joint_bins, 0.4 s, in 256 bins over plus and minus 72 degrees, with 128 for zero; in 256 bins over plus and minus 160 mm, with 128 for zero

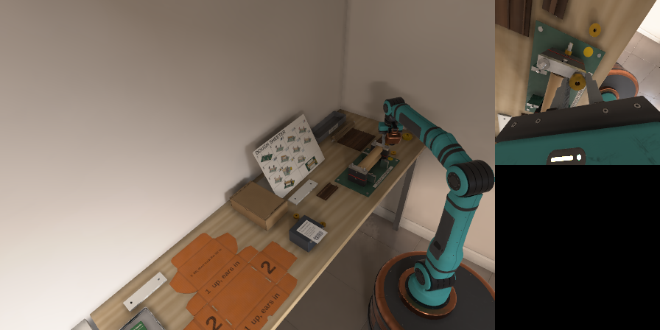R joints 57 -2 98 0 84 -163, 376 -485 138, 0 0 -100, -96 -28 0, 29. Base. Camera 349 1047 1269, 39 -66 -64, -90 -41 -13

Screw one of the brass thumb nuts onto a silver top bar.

128 128 129 128 127 128 53 128 128 128
